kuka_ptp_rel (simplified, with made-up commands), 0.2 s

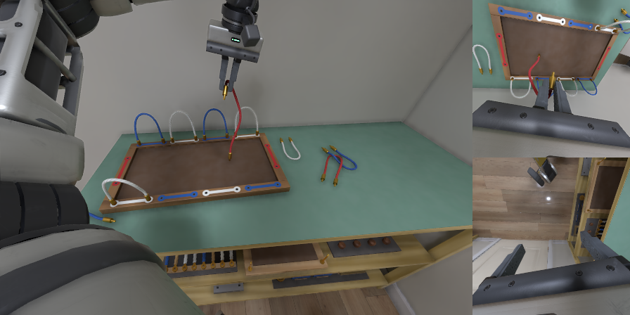R joints -3 134 6 132 -53 63 -109, 300 -290 1054, 0 0 -100, 56 83 0, 110. L joints 131 46 -119 86 -74 104 -111, 463 332 1143, -3 25 -97, -61 77 21, 11. Torso joints 418. Base. Head 35 41. Camera 108 49 1299, 61 44 -66, 58 -81 0

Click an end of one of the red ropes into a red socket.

R: PTP_REL {A1 0.06, A2 -0.01, A3 -0.02, A4 0.04, A5 0.00, A6 0.01, A7 0.01}
L: PTP_REL {A1 0.48, A2 -0.08, A3 -0.60, A4 0.20, A5 0.23, A6 -0.38, A7 20.11}
L: GRIP(0.0)
